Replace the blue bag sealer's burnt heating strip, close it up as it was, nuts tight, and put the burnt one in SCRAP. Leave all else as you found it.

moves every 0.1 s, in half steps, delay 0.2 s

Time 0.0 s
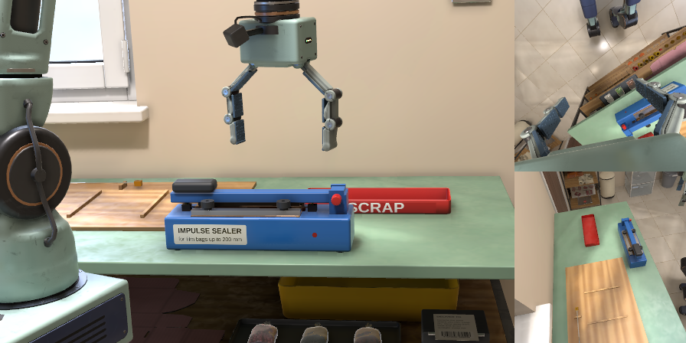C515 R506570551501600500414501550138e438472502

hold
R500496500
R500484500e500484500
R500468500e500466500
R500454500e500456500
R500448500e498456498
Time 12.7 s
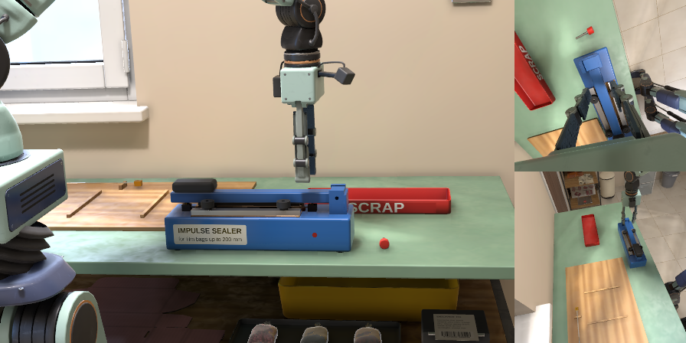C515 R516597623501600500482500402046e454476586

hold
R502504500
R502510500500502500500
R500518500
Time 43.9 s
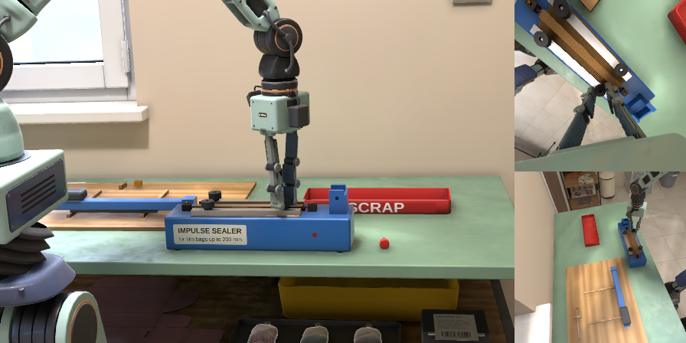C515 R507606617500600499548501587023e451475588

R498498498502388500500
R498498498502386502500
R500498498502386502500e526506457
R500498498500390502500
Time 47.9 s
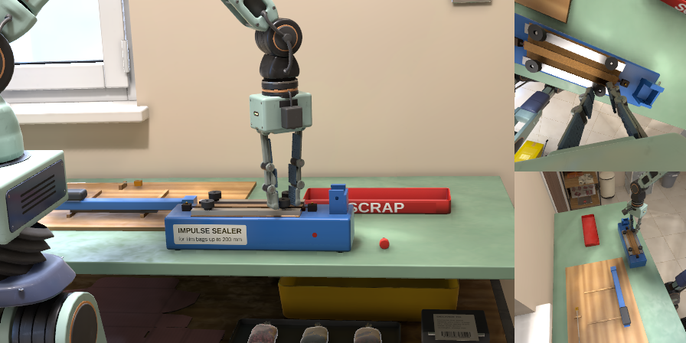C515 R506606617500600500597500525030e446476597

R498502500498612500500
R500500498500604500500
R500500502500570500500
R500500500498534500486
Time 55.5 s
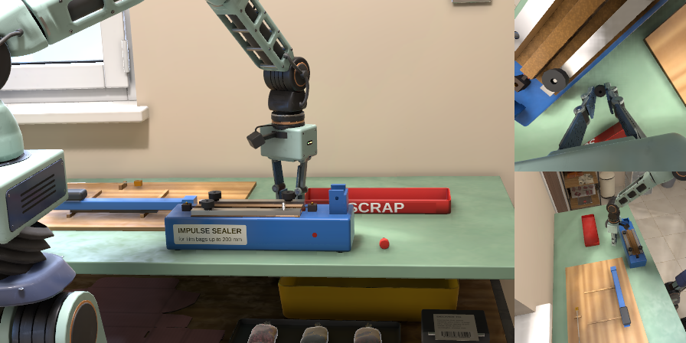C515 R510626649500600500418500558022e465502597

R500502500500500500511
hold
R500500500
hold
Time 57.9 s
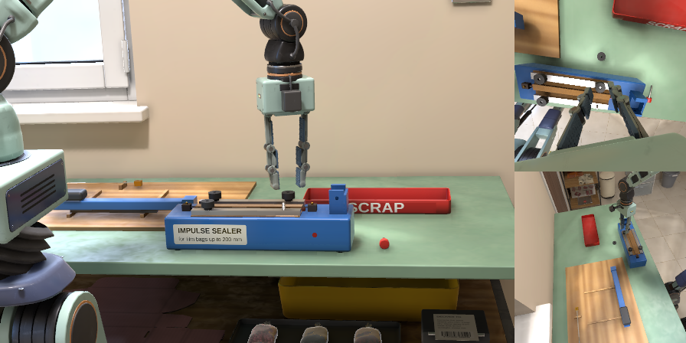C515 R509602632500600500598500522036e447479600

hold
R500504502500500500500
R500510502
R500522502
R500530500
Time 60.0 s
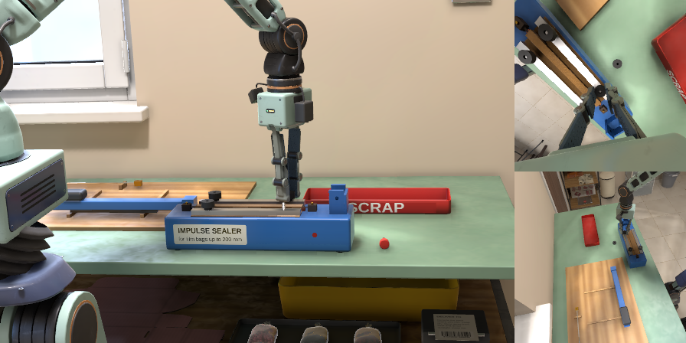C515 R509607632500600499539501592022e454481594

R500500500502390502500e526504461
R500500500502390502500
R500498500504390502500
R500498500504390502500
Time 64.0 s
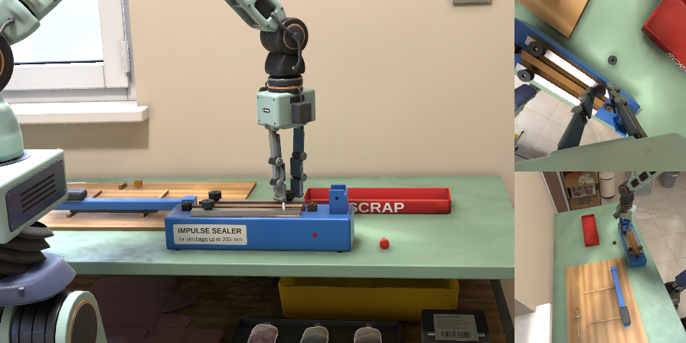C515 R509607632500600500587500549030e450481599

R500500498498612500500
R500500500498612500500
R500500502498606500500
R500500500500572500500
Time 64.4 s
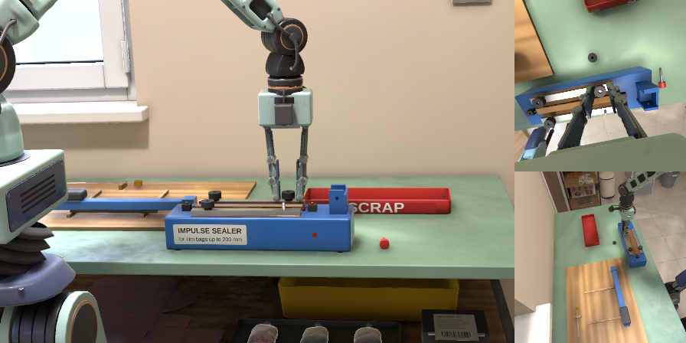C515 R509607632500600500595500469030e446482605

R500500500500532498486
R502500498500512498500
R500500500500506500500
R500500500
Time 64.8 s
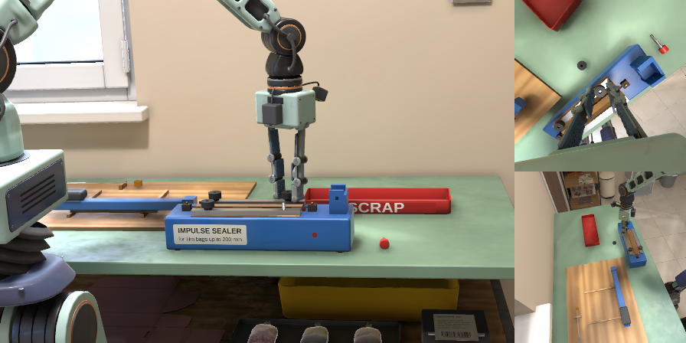C515 R509607632500600500578500437023e444483608

hold
R500500500498500500491
hold
hold
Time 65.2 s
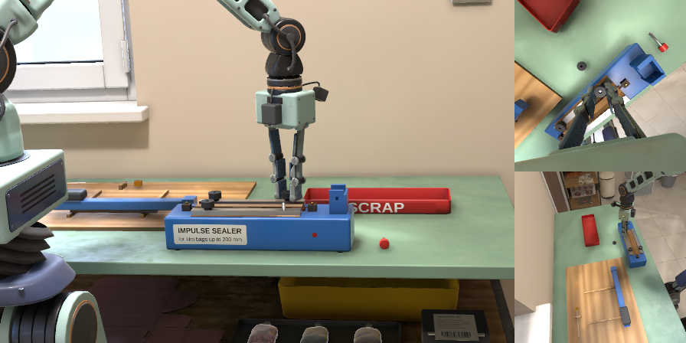C515 R509607632500600500577500436022e444483608

hold
R500498500500452500500
R500498500502406500500e523488468
R500498500502390500500
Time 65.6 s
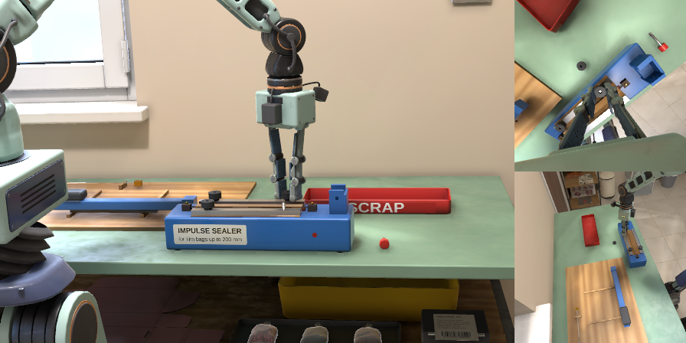C515 R509607632500600499585500447022e444483608

R500498500502388500500
R500498500502388500500
R500498500502388502500
R500498500502388502500
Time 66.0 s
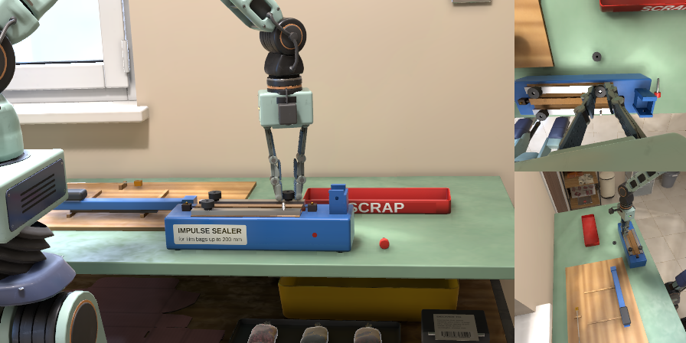C515 R509607632500600499596500528022e449481601

R500498500502388502500e526496459
R500498500502388502500
R500498500502388502500
R500498500502390502500
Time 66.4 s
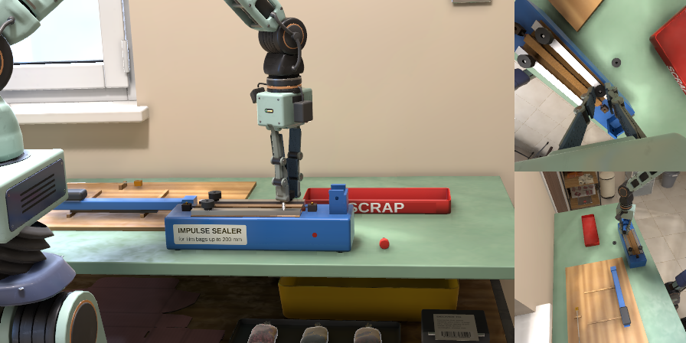C515 R509607632501600499543501590022e454481594

R500498500502390502500
R500498500502388502500
R500498500502388502500
R500498500502388502500e526508459
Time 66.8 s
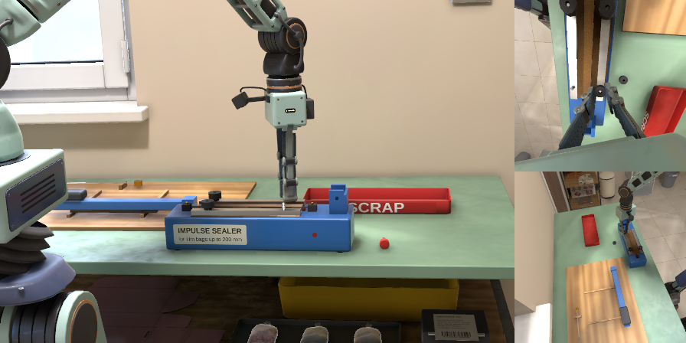C515 R509607632501600499463501593022e458481588

R500498500502388502500
R500496500502386502500
R500496500502386502500
R500496500502388502500
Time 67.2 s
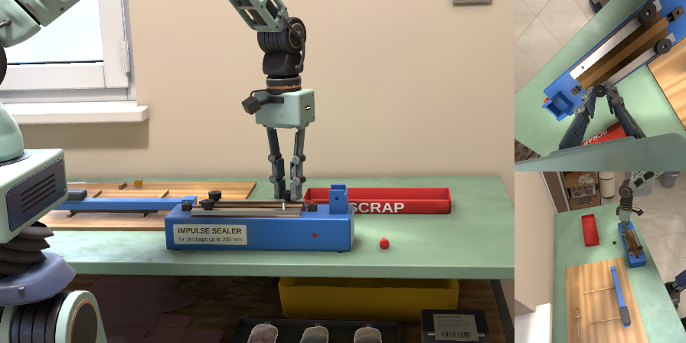C515 R509607632501600499406501534022e463483581

R500496500502390502500
R500496500502390502500e525522463
R500496500500388502500
R500496500500388502500
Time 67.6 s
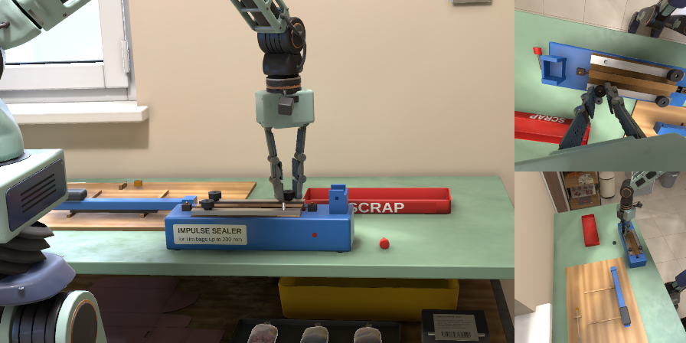C515 R509607632501600500412501453022e467486574

R500496500500386502500
R500496500500388502500
R500496500502394502500
R500496500502428502500e514516477
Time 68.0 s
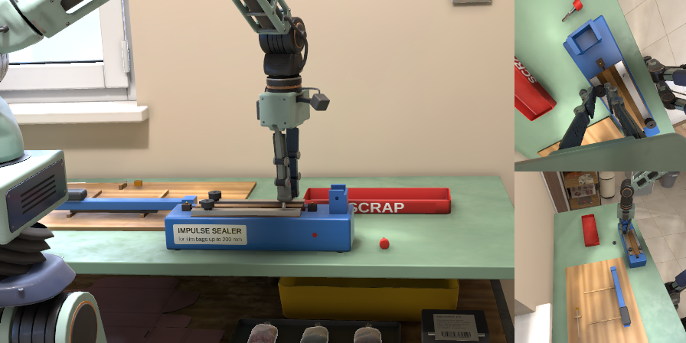C515 R509607632500600499475499403022e471491568

R500496500502474500510
R500496500500534500508
R500496500500586500500
R498502500500608502500e486482519
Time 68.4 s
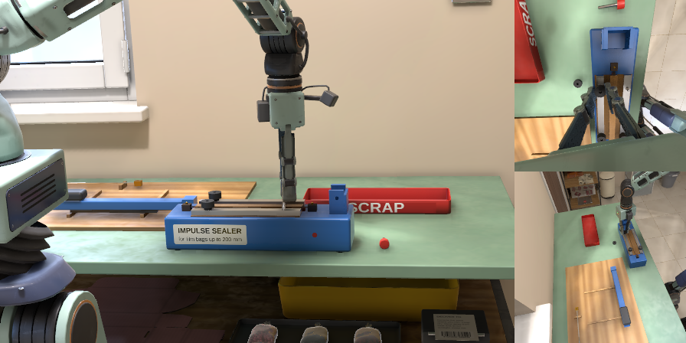C515 R509607632501600500496500400030e472492567

R500502498500612502500
R500500498498612500500
R498500500498610500500
R498502502498614500500e482486526
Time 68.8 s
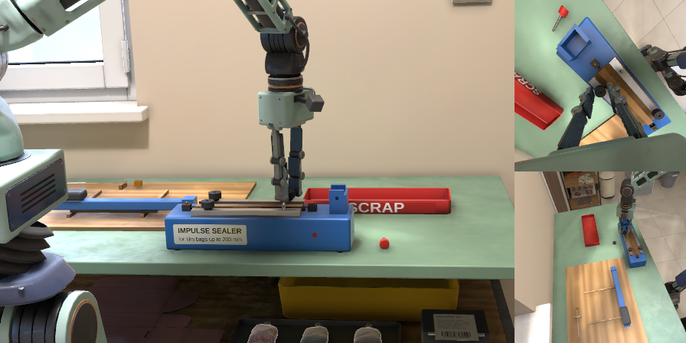C515 R509607632500600500425500434030e468487572

R500500500500612500500
R500500500500610500500
R500500500498612500500
R500502500498612500500
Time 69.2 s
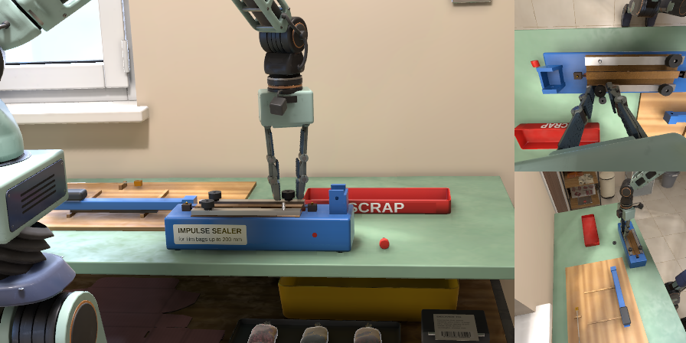C515 R509607632500600500401500512030e464484578

R500500500498612500500
R500498500500610500500
R500500500500612500500e482494526
R500500500498610500500
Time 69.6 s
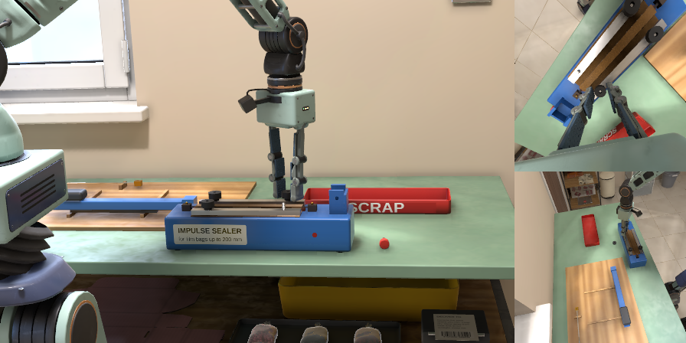C515 R509607632500600500443500582030e459482585

R500500500498612500500
R498500500500610500500
R500502500500610500500
R500500500498612500500
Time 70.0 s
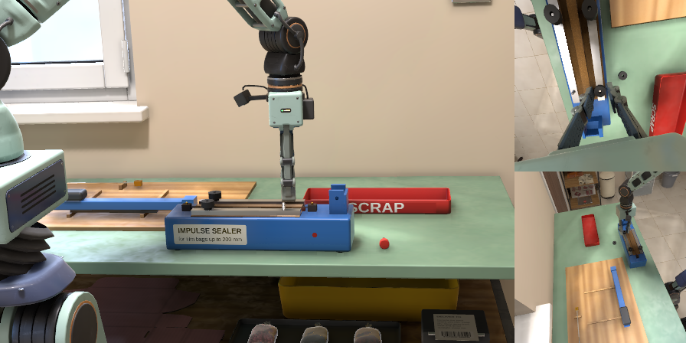C515 R509607632500600500522500598030e455481592

R500500500498610500500e483502528
R500500500498612500500
R500502498500612500500
R498502500500612500500
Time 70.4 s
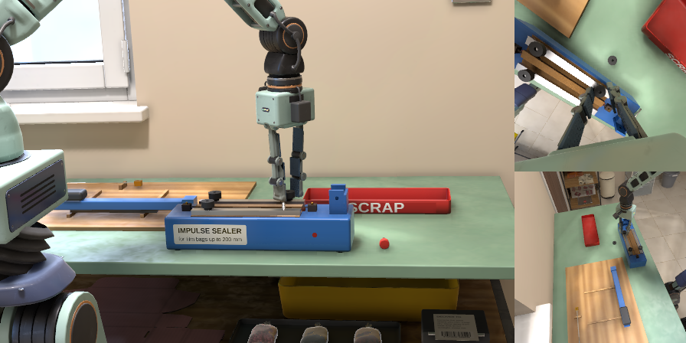C515 R509607632500600500587500549030e451481598

R500500500498612500500
R500500500498612500500
R500500502498604500500
R500500500500572500500e491504515
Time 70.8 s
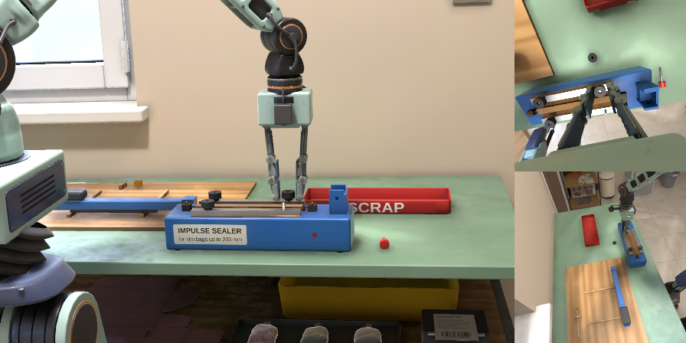C515 R509607632500600500595500468030e446482605

R500500500500532500486
R502498498500512500500
R500500500500506500500
hold
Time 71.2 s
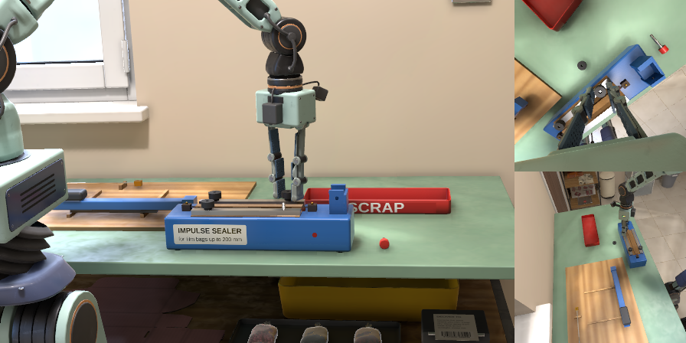C515 R509607632500600500578500438023e444483607

hold
R500498500500452500491
R500498500500406500500
R500498500502388500500
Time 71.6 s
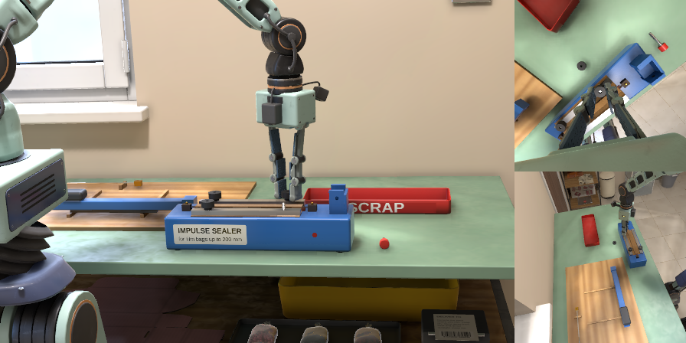C515 R509607632500600500585500447022e445483607

R500498500502388500500
R500498500502390500500
R500498500502388500500e524494461
R500498500502388500500
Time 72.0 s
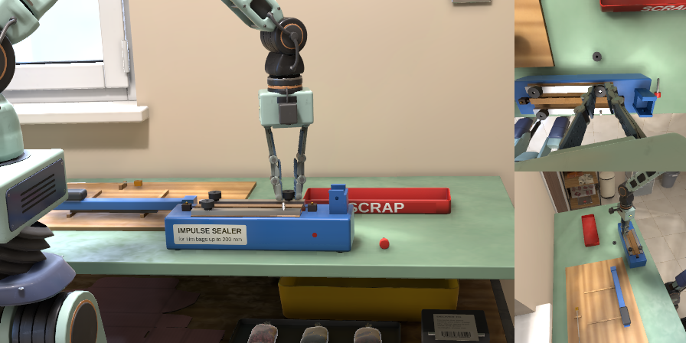C515 R509607632500600499596500528022e449481601

R500498500502390500500
R500498500502388502500
R500498500502388502500
R500498500504386502500
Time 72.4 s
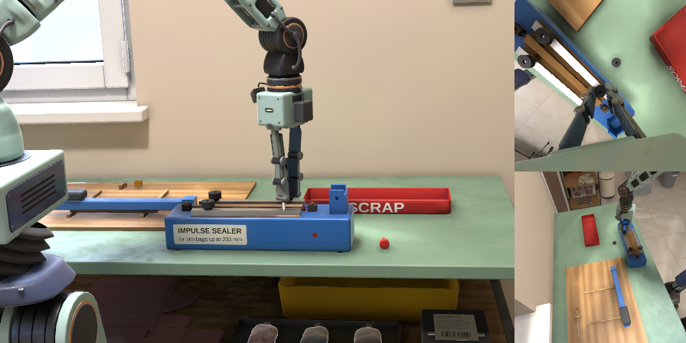C515 R509607632500600499544501590022e454481594

R500498500504388502500
R500498500502390502500e526504461
R500496500502390502500
R500496500502388502500
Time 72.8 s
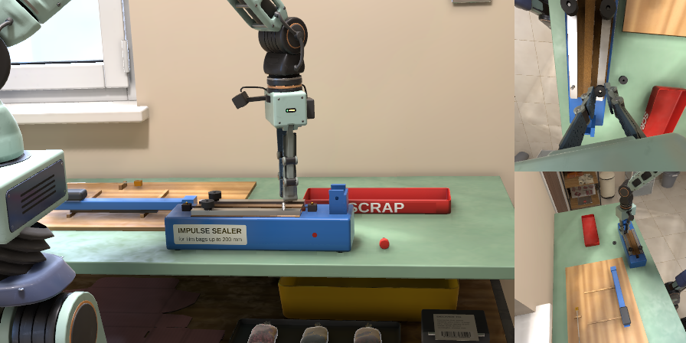C515 R509607632500600499463501593022e458481587

R500496500502388502500
R500496500502388502500
R500496500502386502500
R500496500502388502500e524516459
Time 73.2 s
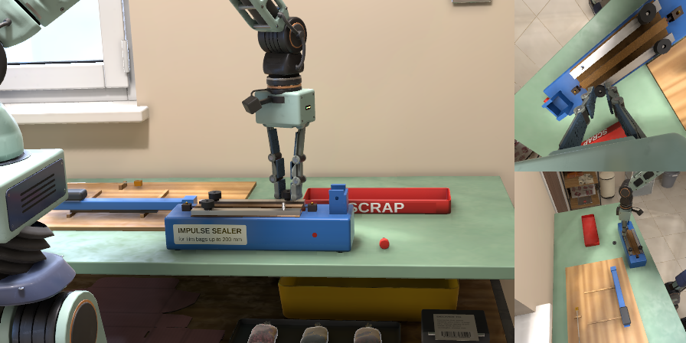C515 R509607632501600499406501535022e463483581

R500496500502390502500
R500496500502386502500
R500496500502386502500
R500496500502390502500
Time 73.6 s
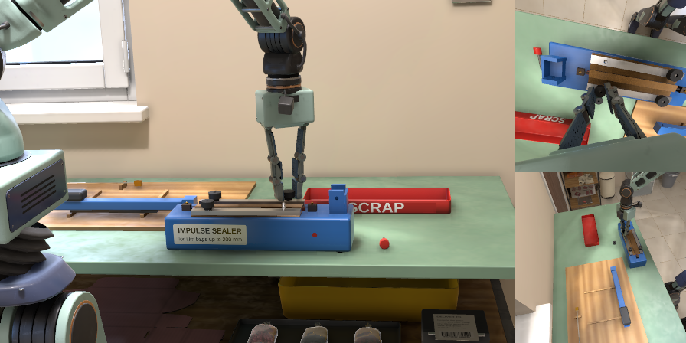C515 R509607632501600499412500453022e467486574

R500496500502390502500
R500496500502386502500e521524468
R500496500502394500500
R500496500502428500500
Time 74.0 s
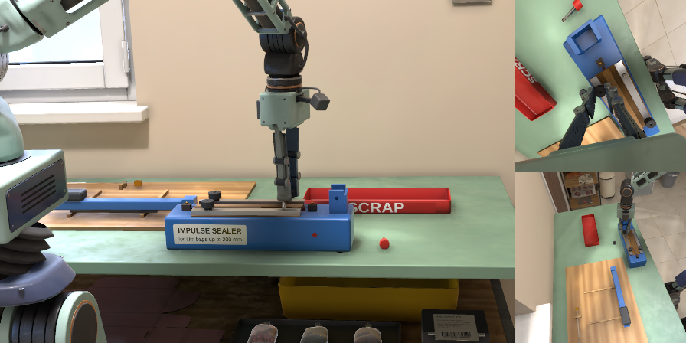C515 R509607632500600499476499403022e471491568

R502496500500474500510
R500496500500536500508
R500496500500586500500e489484513
R498500498500608502500
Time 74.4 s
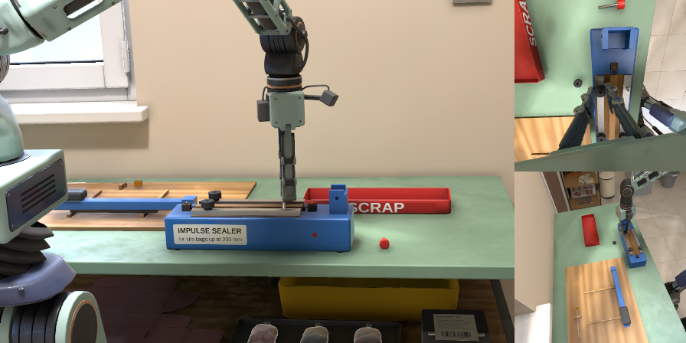C515 R509607632501600499496499400030e472492567

R500502498500612500500
R498502500500612500500
R498500500498612500500
R500500500498612500500
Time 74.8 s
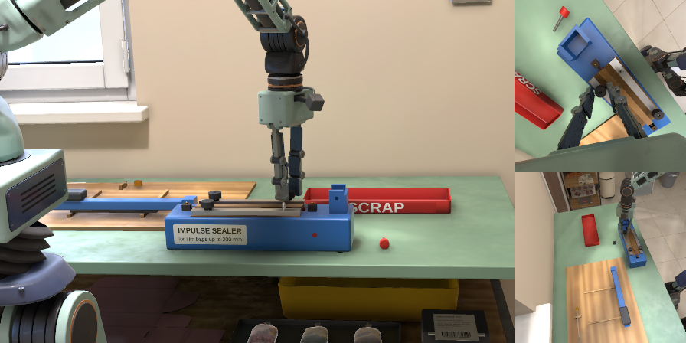C515 R509607632500600500425500434030e468487572

R500500502500610500500e484488524
R500500500500612500500
R500500498498612502500
R498500500498612502500
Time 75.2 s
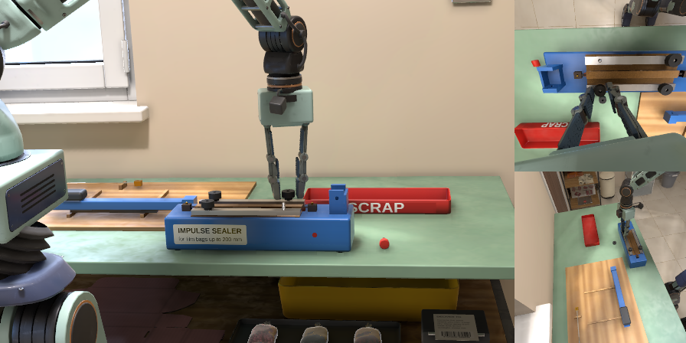C515 R509607632500600500401500512030e464484578

R500500500498612500500
R500500500498610498500
R500500500498612500500
R500500500500612500500e482494526
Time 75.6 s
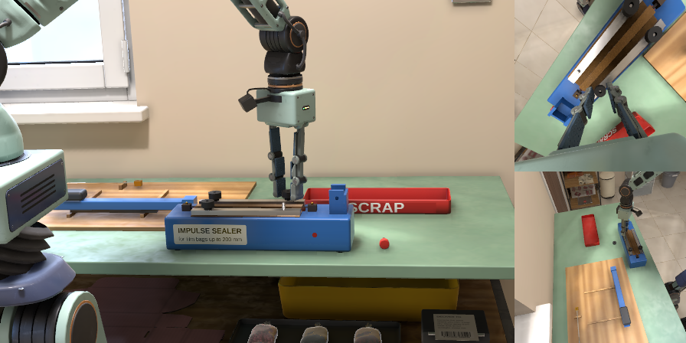C515 R509607632500600500442500582030e460482585

R502500500500610500500
R500500500498612500500
R498500500498612500500
R498502500498612500500
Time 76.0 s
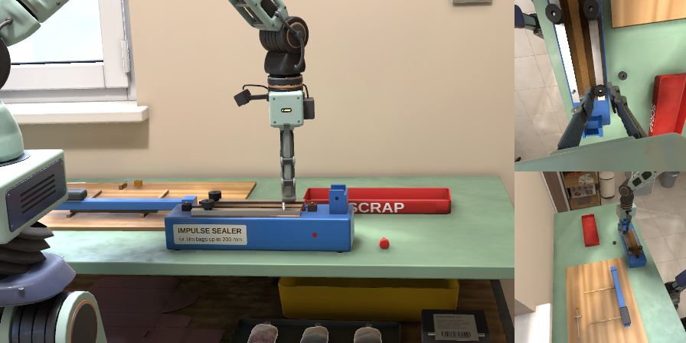C515 R509607632500600500522500598030e455481591

R500502500498612500500
R500502500498614500500e482502526
R500500500500612500500
R500500498500612500500
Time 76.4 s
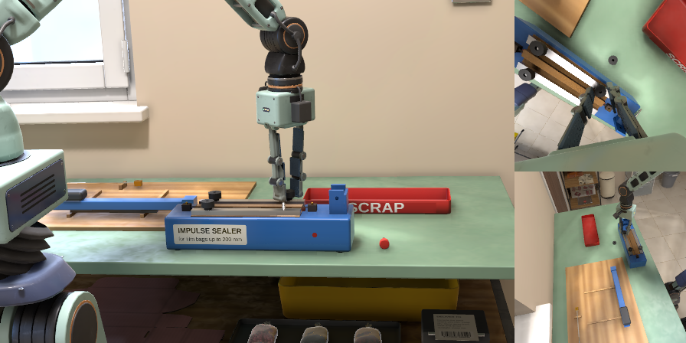C515 R509607632500600500587500549030e451481598

R500500500498612500500
R500500502498612500500
R500500502498606500500
R500500498498572500500
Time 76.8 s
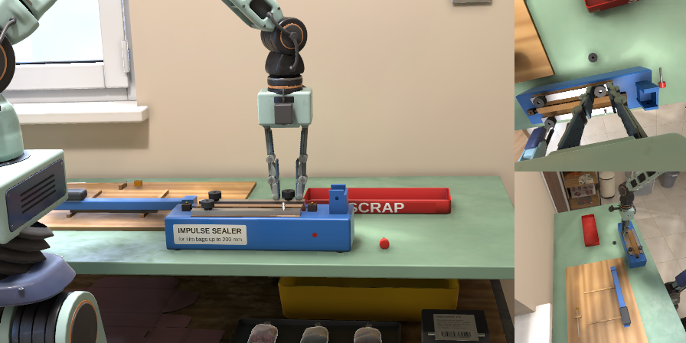C515 R509607632500600500595500468030e446482605

R500500500500532500486
R500500500500512500500
R500498500500506500500
R500498500
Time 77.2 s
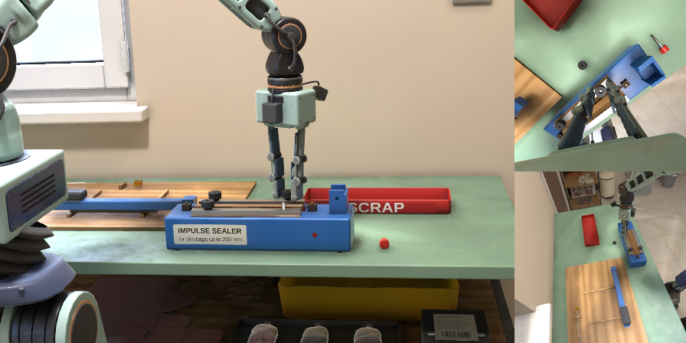C515 R509607632500600500578500437023e444483608

hold
R500498500500500500491
hold
R500498500500492500500
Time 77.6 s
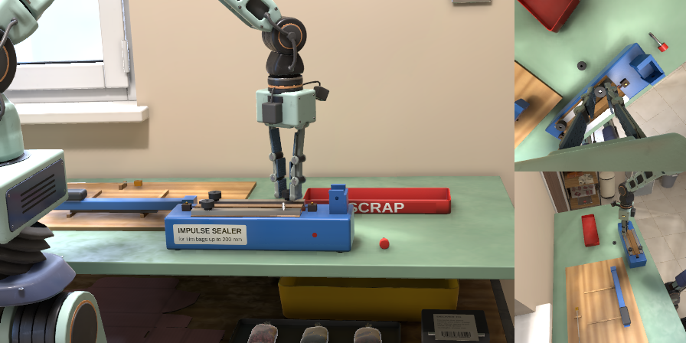C515 R509607632500600500577500436022e444483608

R500498500500452500500
R500498500500410498500
R500498500502392500500e523488466
R500498500502388500500
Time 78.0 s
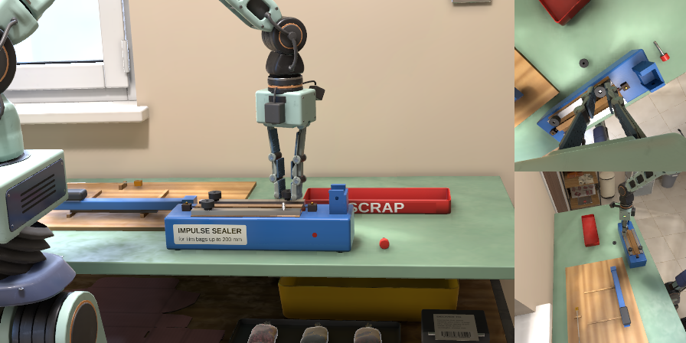C515 R509607632500600499594500466022e445482606

R500498500502388500500
R500498500502388500500
R500498500502388502500
R500498500502388502500e524496459
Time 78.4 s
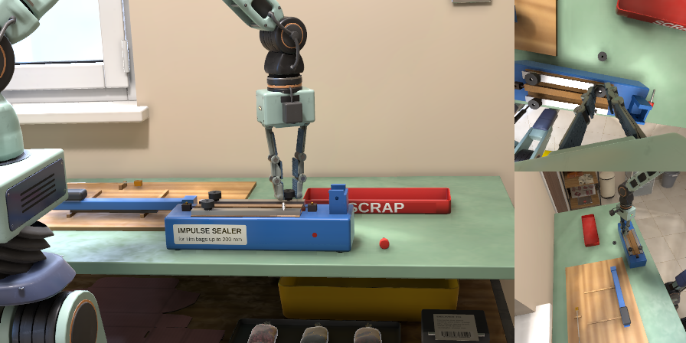C515 R509607632500600499588500547022e450481599

R500498500504388502500
R500498500502390502500
R500498500502388500500
R500498500502386500500
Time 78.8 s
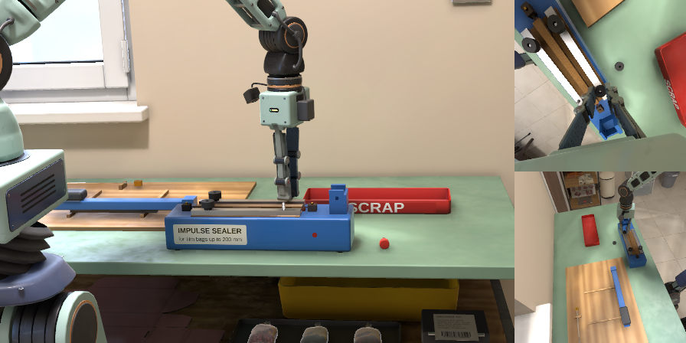C515 R509607632500600499525501597022e455481592

R500498500502386502500
R500496500502388502500e526506459
R500496500502390502500
R500496500502390502500
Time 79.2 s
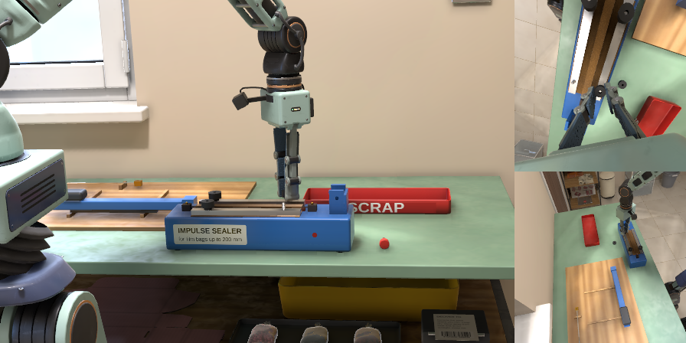C515 R509607632501600499444501583022e459482585

R500496500502390502500
R500496500502388502500
R500496500502386502500
R500496500502386502500
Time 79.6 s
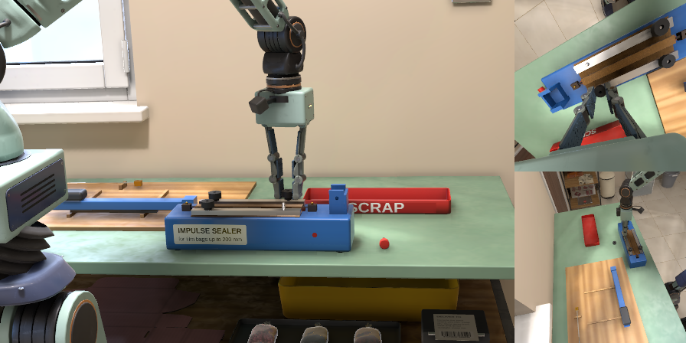C515 R509607632501600499401501515022e464483579

R500496500502386502500e524520461
R500496500502388502500
R500496500502388502500
R500496500500388502500
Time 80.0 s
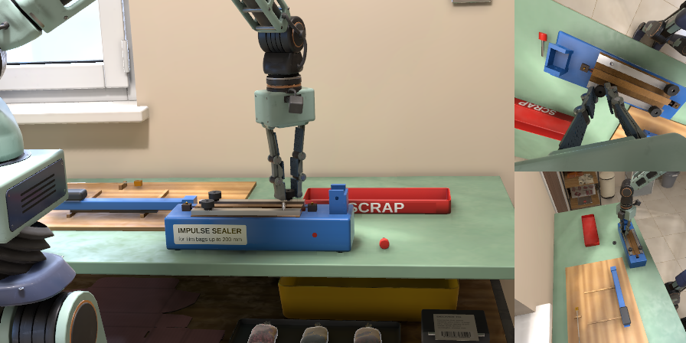C515 R509607632501600500423500436022e468487572

R500496500500386500500
R500496500502394500500e517522470
R500496500502428500500
R500496500500474500510
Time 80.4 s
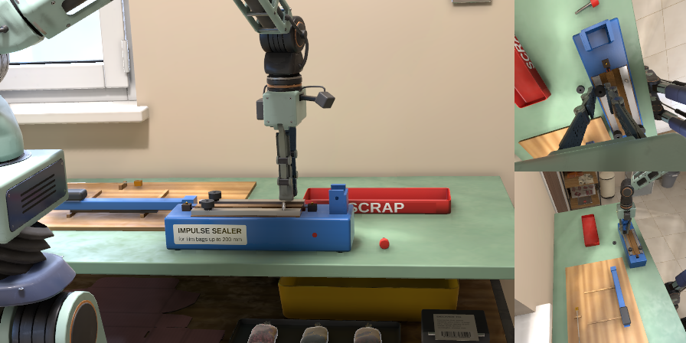C515 R509607632500600499495499400022e472492567

R500496500500534500508
R500496500500586500500
R498500498500608500500
R500502500500612500500e484480522
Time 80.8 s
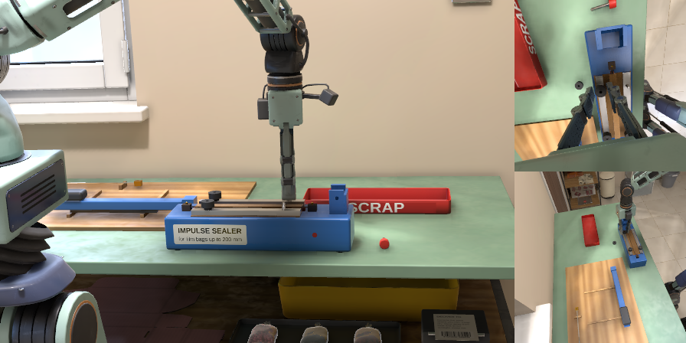C515 R509606632500600499477500403030e471491568

R498500500500612502500
R498500500500612502500
R500500500498612500500
R500500500498612500500
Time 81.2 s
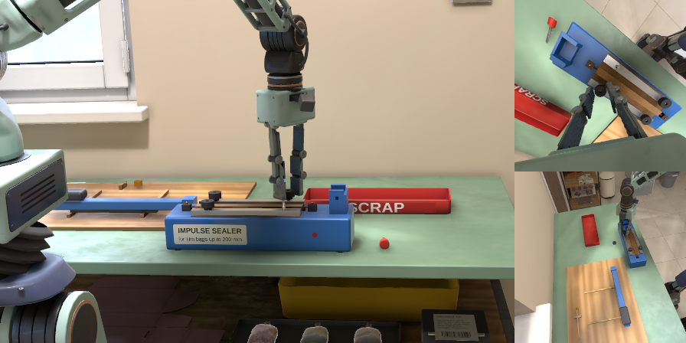C515 R509606632500600500412500452030e467486573

R500500500498612500500e482488526
R500500500498612500500
R500502500498612500500
R500500500500612500500
